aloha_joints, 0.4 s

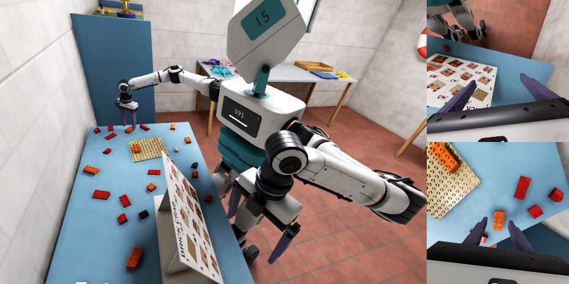R joints 79 84 -98 60 -81 73 -56, 356 -685 805, 1 0 -100, 52 -86 0, 60. L joints 114 63 -89 101 -74 109 -139, 420 340 1070, 0 0 -100, 0 100 0, 128. Torso joints 335. Base. Camera 711 460 1533, -57 -59 -58, -77 63 12
[1.991, 1.104, -1.558, 1.768, -1.300, 1.907, -2.429, 1.00, 1.386, 1.465, -1.712, 1.055, -1.421, 1.276, -0.975, 0.47, 0.335, 0.000, 0.000, 0.000]

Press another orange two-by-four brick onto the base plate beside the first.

[1.990, 1.104, -1.558, 1.768, -1.300, 1.907, -2.429, 1.00, 1.329, 1.436, -1.731, 1.013, -1.376, 1.213, -1.000, 0.34, 0.335, 0.000, 0.000, 0.000]
